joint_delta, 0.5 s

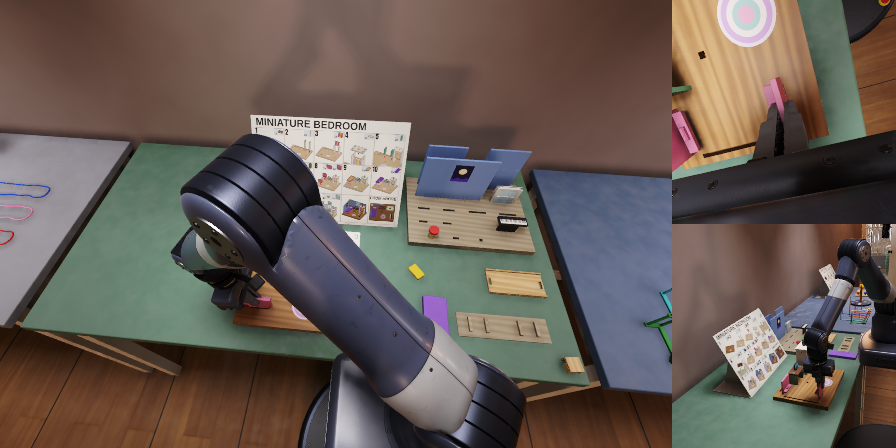R joints -64 55 83 -8 56 -21, 272 378 77, 0 -25 -97, -100 0 0, 5. Torso joints 573. Base. Head 5 55. Camera 12 162 787, 57 5 -82, 10 -100 0

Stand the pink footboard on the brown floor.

R502514497499489501495 B500500500
